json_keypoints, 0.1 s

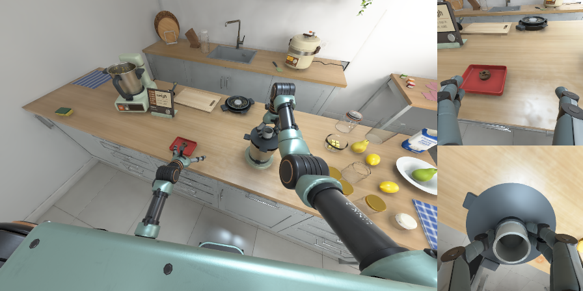R 659 -161 215, -1 0 -100, 35 -94 0, 48, tips 0 -32 145, 12 33 146, -12 33 146. L 563 233 106, 85 -7 -53, -14 -98 -10, 126, tips 0 84 140, 12 -83 141, -12 -83 141. Base. Head 8 52. Camera 129 11 763, 61 9 -79, 14 -99 0
{"right": {"points": [659.8, -160.6, 334.7, 646.8, -128.9, 214.7, 671.0, -192.7, 214.7], "thumb": [0.0, -32.5, 144.7], "index": [11.5, 32.6, 146.2], "middle": [-11.5, 33.2, 146.4]}, "left": {"points": [461.2, 240.9, 169.9, 552.3, 160.8, 99.1, 573.0, 304.7, 113.5], "thumb": [0.0, 83.9, 140.2], "index": [11.5, -83.2, 141.4], "middle": [-11.5, -83.4, 141.3]}, "base": [0.0, 0.0, 0.000], "head": [0.140, 0.907]}

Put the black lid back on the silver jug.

{"right": {"points": [659.6, -161.2, 331.5, 649.2, -136.2, 211.5, 668.2, -186.3, 211.4], "thumb": [0.0, 4.9, 128.4], "index": [11.5, 0.6, 136.1], "middle": [-11.5, 1.2, 135.5]}, "left": {"points": [461.1, 241.2, 169.8, 552.2, 161.1, 99.1, 572.9, 305.0, 113.6], "thumb": [0.0, 84.2, 140.3], "index": [11.5, -83.4, 141.2], "middle": [-11.5, -83.3, 141.3]}}
